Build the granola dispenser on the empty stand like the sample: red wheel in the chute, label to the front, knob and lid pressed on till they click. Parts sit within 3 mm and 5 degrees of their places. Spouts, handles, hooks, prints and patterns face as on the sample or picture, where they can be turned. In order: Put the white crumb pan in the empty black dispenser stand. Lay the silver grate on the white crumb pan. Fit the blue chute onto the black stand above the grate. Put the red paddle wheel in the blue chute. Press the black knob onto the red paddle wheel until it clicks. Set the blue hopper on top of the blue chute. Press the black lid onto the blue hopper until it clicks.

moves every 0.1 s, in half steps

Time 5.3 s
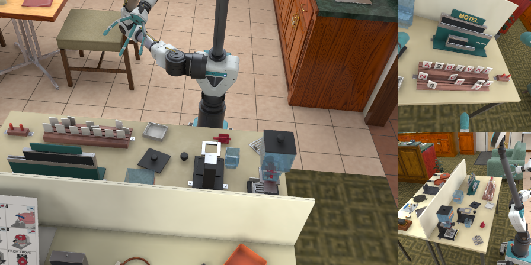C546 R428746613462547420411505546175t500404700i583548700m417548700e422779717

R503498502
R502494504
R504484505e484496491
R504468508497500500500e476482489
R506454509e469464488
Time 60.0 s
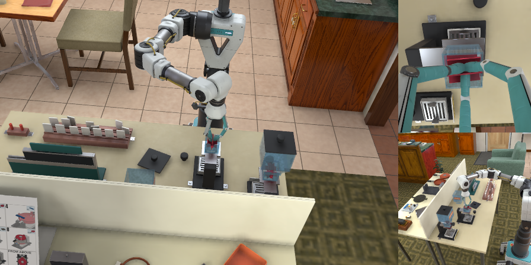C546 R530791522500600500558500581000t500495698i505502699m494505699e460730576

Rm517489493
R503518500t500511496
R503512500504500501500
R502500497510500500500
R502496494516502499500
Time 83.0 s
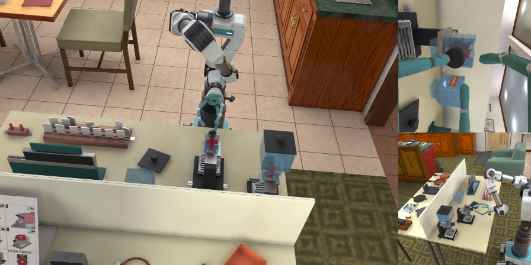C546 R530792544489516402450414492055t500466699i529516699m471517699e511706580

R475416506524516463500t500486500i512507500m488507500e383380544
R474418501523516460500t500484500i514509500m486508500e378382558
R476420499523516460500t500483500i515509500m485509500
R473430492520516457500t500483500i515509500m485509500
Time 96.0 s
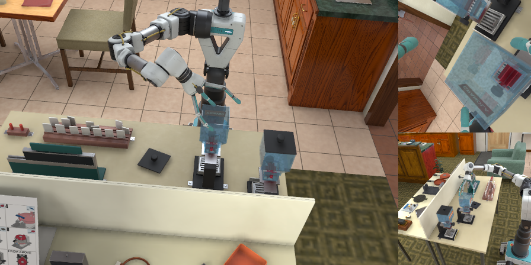C546 R535752521569573494428569505151t500417700i571541700m430542700e432730591

R409440513504512505500m499500500
R388478518505520506500
R380516522506526509500t500503500i499499500m502498500e428500568
R385554522507530510500t500508500i494496500m508495500e423514577
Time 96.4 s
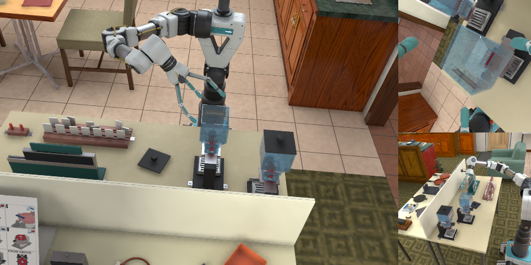C546 R517745523566575489426566513151t500418700i571541700m429541699e424727599

R395578522507530510500t500512500i491494500m510494500
R409596523507530510500t500512500i491495500m510494500
R420608522507530510500t500512500i491495500m511494500
R430614522506530512500t500512500i491495500m511494500
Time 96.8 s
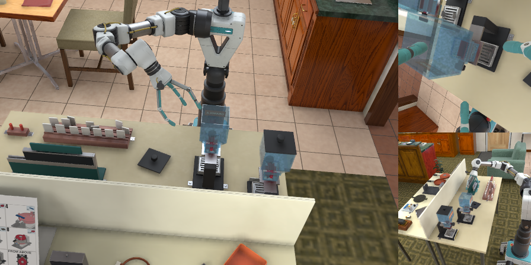C546 R499760526558579481427561529122t500434700i560535700m442534699e412732612

R437616523506530512500t500512500i491495500m511494500
R440620522506530512500t500512500i491495500m511494500
R441622521506530512500t500512500i490494500m510494500
R441622521506530512500t500512500i490494500m510494500e470526555
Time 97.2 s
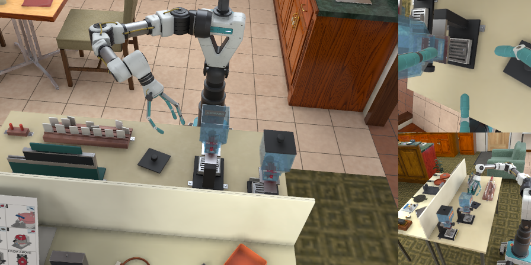C546 R488781529549583474429556544091t500450700i548528700m456526699e406738622

R441622521506530512500t500512500i490494500m510494500e475524549
R441620521506530509500t500512500i490494500m510494500e477522550
R440620519506532509500t500512500i490494500m510494500
R435618519504534511500t500511500i489494500m510494500
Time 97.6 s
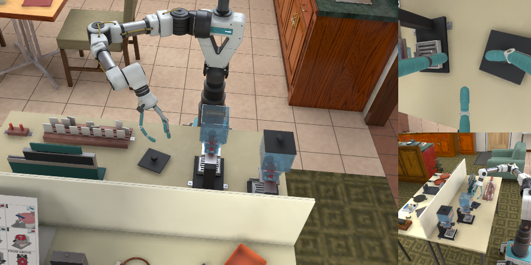C546 R477802532539587469435550558061t500466700i535520700m469518699e402741630

R438616518506532512500t500505500i489494500m504497500
R449604511504528511500t500503500i495497500m504497500
R466586504504520508500i495497500m503498500
R483554502502514504500t500506499i495497498m507496499
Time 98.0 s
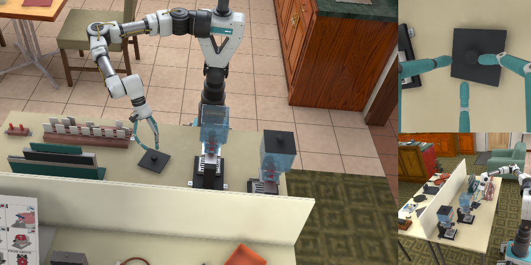C546 R467821533529589466443545569045t500472700i526515700m475514699e400745634

R494526501t500501500i498499500m501500500
hold
hold
hold
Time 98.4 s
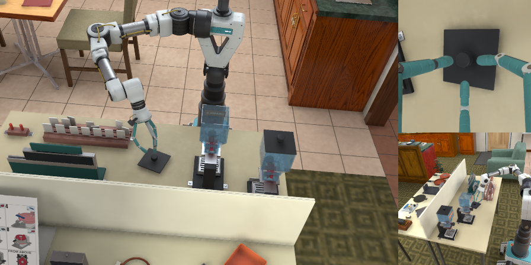C546 R466824533527590465445544571041t500473700i524514700m476514699e400746634

R509516492e502518491
R515536484500500503500e508524476
R519550479e512524469
R516544479t500503500i497498500m502499500e511520476
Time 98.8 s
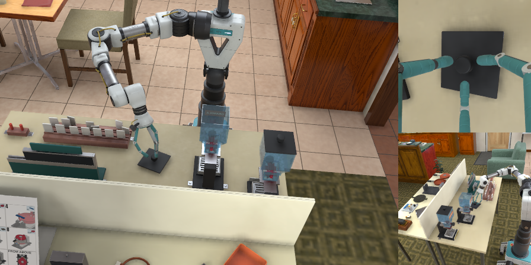C546 R467831531526590466445543571041t500473700i524514700m476514699e402749631

R513532490t500505500i495497500m504498500e508514483
R509520494t500505500i495497500
Rt500505500i495497500m504498500
Rt500505500i495497500m504497500
